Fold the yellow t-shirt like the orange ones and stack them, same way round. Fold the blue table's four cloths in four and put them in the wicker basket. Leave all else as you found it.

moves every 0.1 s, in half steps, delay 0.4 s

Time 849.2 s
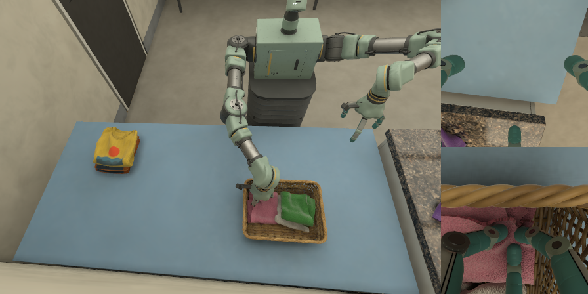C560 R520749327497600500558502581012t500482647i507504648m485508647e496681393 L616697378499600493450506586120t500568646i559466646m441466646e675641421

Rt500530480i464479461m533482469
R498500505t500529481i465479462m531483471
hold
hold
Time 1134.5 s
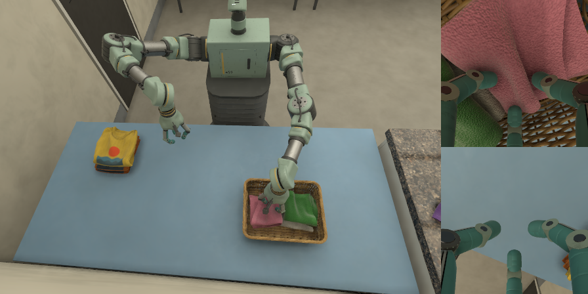C560 R436706383499600492400500509036t500474646i523513646m477513646e390637440 L535747321500600495400500509045t500531647i527485647m473485647e561678389

L502500506
hold
L502502506i501499500
L502502506
L502502506
L502502506i501499500m499499500
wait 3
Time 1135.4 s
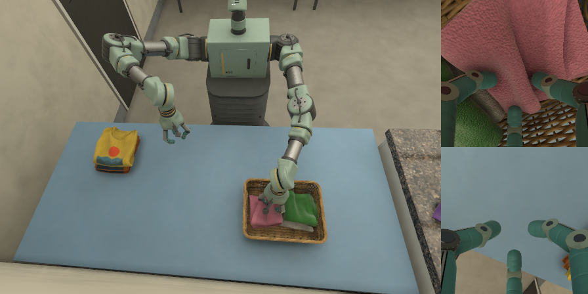C560 R436706383499600492400500509036t500474646i523513646m477513646e390637440 L535748321500600495400500509045t500531647i526485647m473485647e561678389

Lm499498500
hold
L502500506
L502502506499500498500
hold
L502502506499500496500
L502502506500500496500t500501500m499500501
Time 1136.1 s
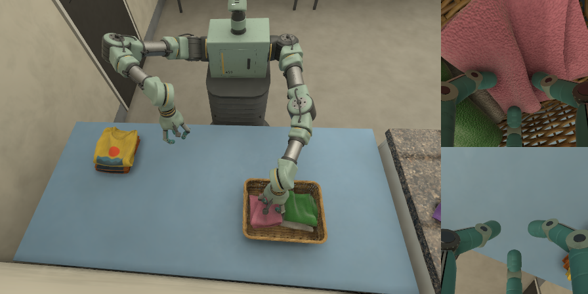C560 R436706382499600492400500509036t500474646i523513646m477513646e390637440 L535748321500600495400500509046t500531647i527484646m473484646e561679389

L501502504500500494500
hold
hold
hold
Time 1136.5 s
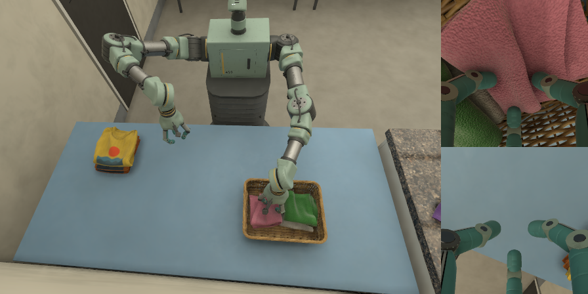C560 R436706383499600492400500509036t500474646i523513646m477513646e390637440 L535748321501600495400501509046t500531647i527484646m473484646e561679389

Lt500504500
Lt500526500
Lt500527500
L502500506t500523500
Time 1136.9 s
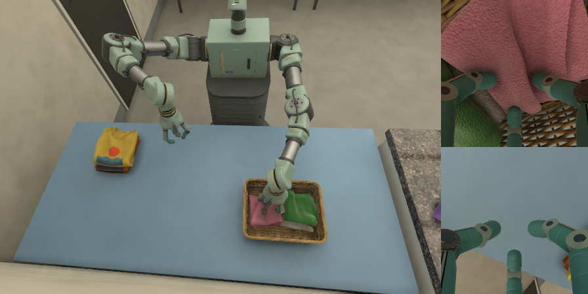C560 R436706383499600492400500509036t500474646i523513646m477513646e390637440 L535749321503600495400504509046t500531647i527484646m473484647e559679389

hold
hold
hold
Lt500503500
hold
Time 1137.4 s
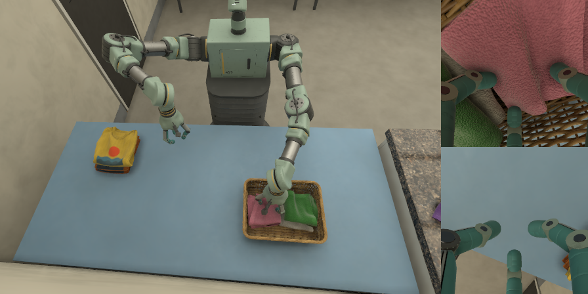C560 R436706382499600492400500509036t500474646i523513646m477513646e390637440 L535749321503600495400504509062t500554647i527484646m473484647e559679389

hold
L502492506501500502500
L502486506499502503500
L504478505500502506500
L504474505498502507500
L504470505499500509500
L504468505499500509500
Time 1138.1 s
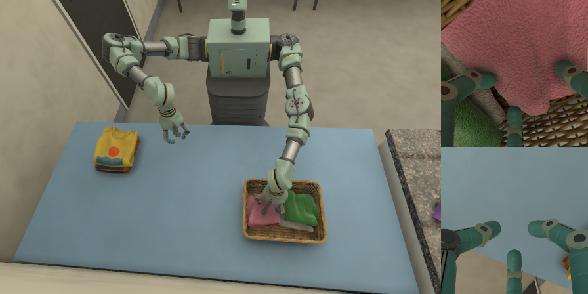C560 R436706382499600492400500509036t500474646i523513646m477513646e390637440 L535749321503600495400504509065t500558647i527484646m473484647e559679389

L504470505501500508500
L504474505501502508500
L504482505
hold
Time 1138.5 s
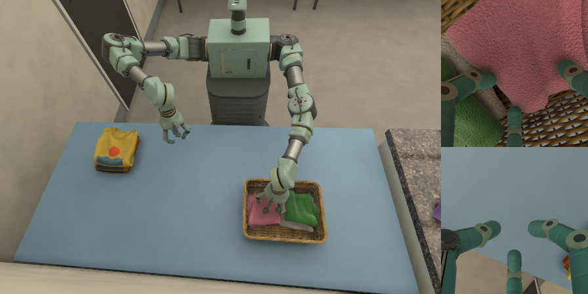C560 R436706382499600492400500509036t500474646i523513646m477513646e390637440 L535746321500600495400500510066t500560647i527484646m472484647e562677389

hold
hold
L507486506t500491500i499501500m501501500
L511474507498502501500t500485500
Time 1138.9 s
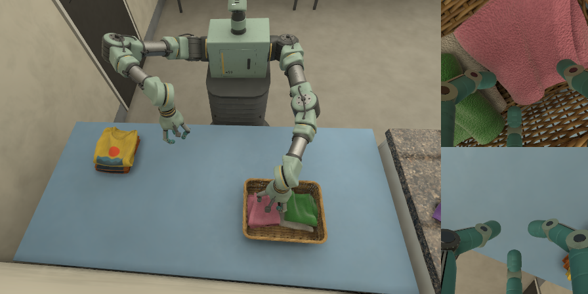C560 R436706382499600492400500509036t500474646i523513646m477513646e390637440 L535742321495600495401496510066t500560647i527484646m472484647e564675390

L515458507496502500500t500486500
L521448509494504500500t500488500
L526440512494504500500t500488500
L531436514494506500500t500488500
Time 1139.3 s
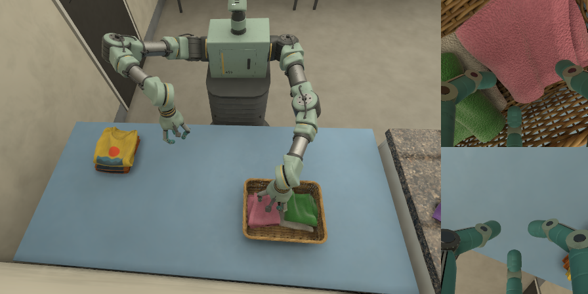C560 R436706382499600492400500509036t500474646i523513646m477513646e390637440 L535741321495600495401495510063t500555647i527484646m473484647e565675390

L536436516494508500500t500498500i499501500m502501500
L539434518494510500500t500492497i488507496m512507495
L542436521493512498500t500496500i500500501m500500499
L543438524492516495500t500491498i493504497m508504497
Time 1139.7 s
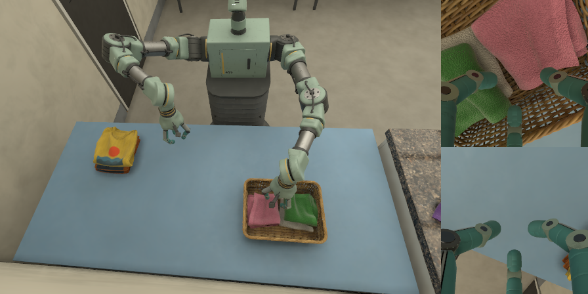C560 R436706382499600492400500509036t500474646i523513646m477513646e390637440 L538733321495600492401496512050t500539647i526485646m473485647e570669391

L547442529493518492500t500485496i486508493m514508494
L548446531493520492500t500500501i504498501m495497502
L548452531493518494500m491495503
L545458530493516494500t500508503
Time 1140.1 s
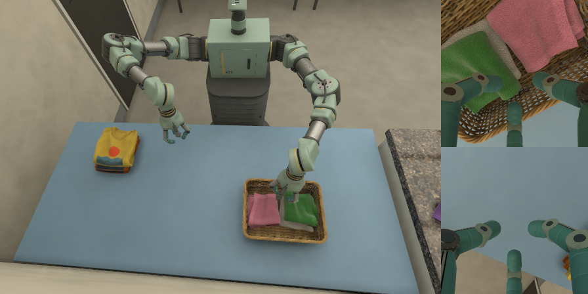C560 R436706382499600492400500509036t500474646i523513646m477513646e390637440 L544723324494599489402497518037t500531646i521488646m479488645e579662393

L540464528494514496500
L533470526496512495500
L522480518i501499500
hold
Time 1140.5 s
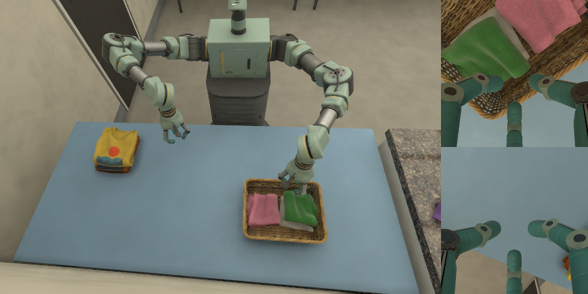C560 R436706383499600492400500509036t500474646i523513646m477513646e390637440 L552715328497599485404501528037t500528646i522487646m477487646e588655398

hold
L501498504
hold
hold
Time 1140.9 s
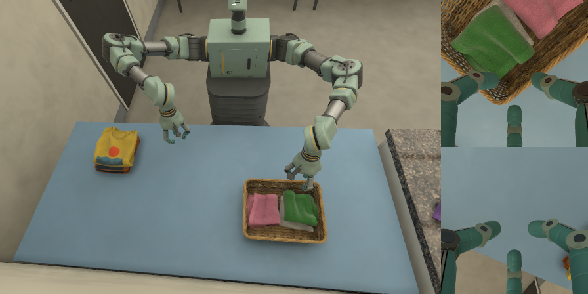C560 R436706383499600492400500509036t500474646i523513646m477513646e390637440 L557711331498598483406504534043t500530647i525485647m474485646e595651402

B500502500
B499507499
B498515497
B498523495
B497532494
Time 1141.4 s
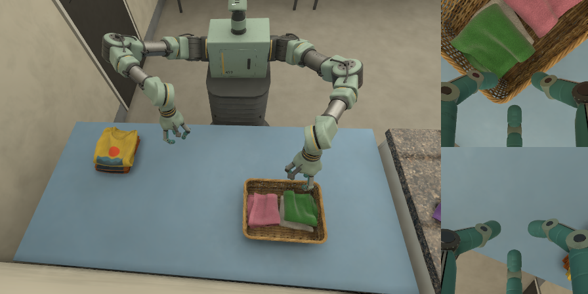C560 R436706382499600492400500509036t500474646i523513646m477513646e390637440 L557711331498599483406504534044t500530647i526485647m474485646e595651402

B496539493
B495547491
B495553490
B494559489
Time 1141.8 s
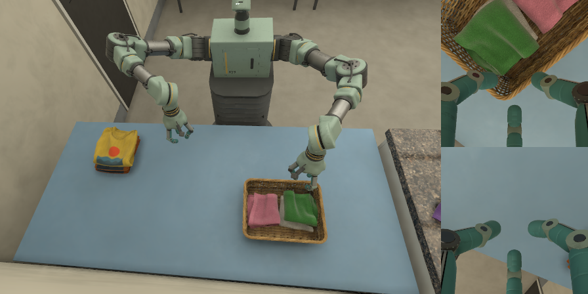C560 R441706383499600492400500510036t500474646i523513646m477513646e395637441 L561710331499598483406505535044t500530647i526485647m474485646e600651401

B494564488
B494568487
B493572486
B493575486
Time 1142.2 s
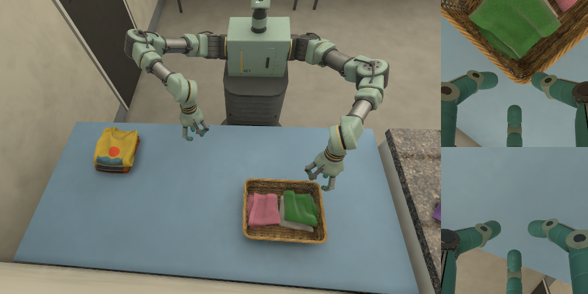C560 R458706385499600492401500512036t500474646i523513646m477513646e412637443 L577711330498598483407505537044t500530647i526485647m474485646e616651399

B493577485
B493578485
B493577485
B493576486
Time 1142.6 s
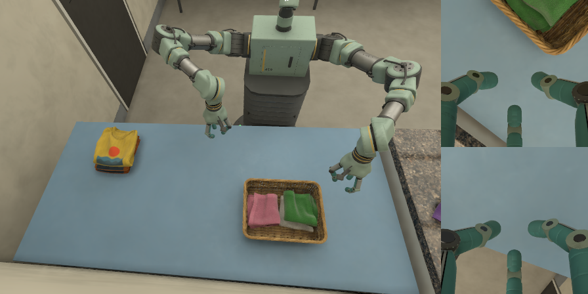C560 R478706387499600492401500515036t500474646i523513646m477513646e436637447 L596711327497598483409505540044t500530647i526485647m474485646e639651396

B493574486
B493572487
B493568487
B494564488
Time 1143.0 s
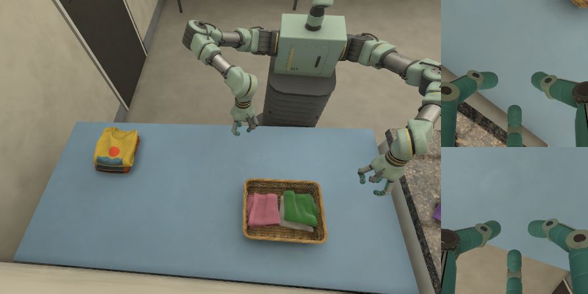C560 R508706388498600492402500520036t500474646i523513646m477513646e466637450 L623711323496598483411504544044t500530647i526485647m474485646e665651390

B494559489
B495553490
B495545491
B496538493
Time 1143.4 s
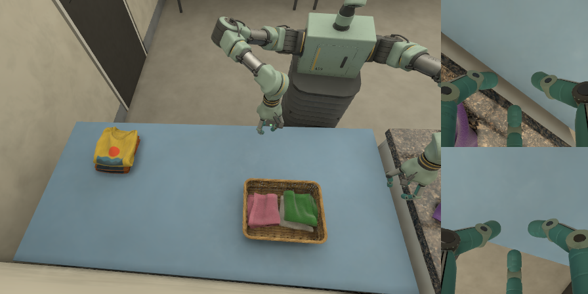C560 R533706388498600492403500524036t500474646i523513646m477513646e493637451 L645711319496599483412504548044t500530647i526485647m474485646e690651384

B497530495
B498523496
B499514497
B499507498
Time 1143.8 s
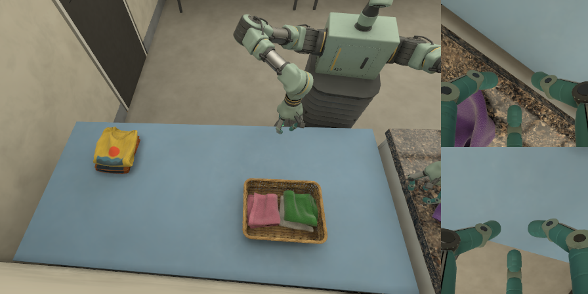C560 R551706387497600492403499526036t500474646i523513646m477513646e513637452 L661711315495599483414504550044t500530647i526485647m474485646e709651379

hold
hold
hold
hold
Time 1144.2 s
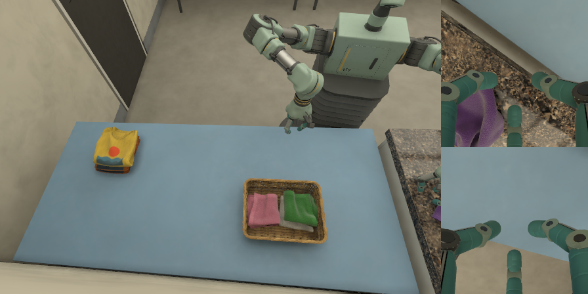C560 R558706387497600492404500527036t500474646i523513646m477513646e523637452 L667711314495598483414504551044t500530647i526485647m474485646e717651376

hold
L509500495500496500500
L515500488502492499500
L525504480503486501500
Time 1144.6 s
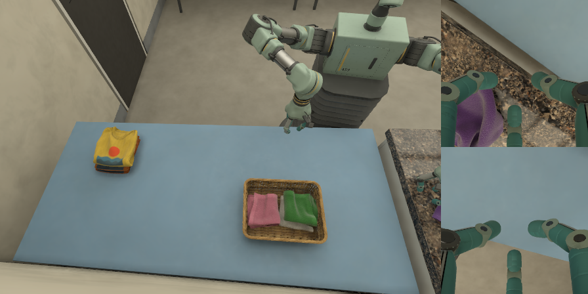C560 R557706387498600492404500527036t500474646i523513646m477513646e523637452 L666711314495598483414505551044t500530647i526485647m474485646e717651376

L531508474503482501500
L537512469504478500500
L540516466504476500500
L541518467504474500500
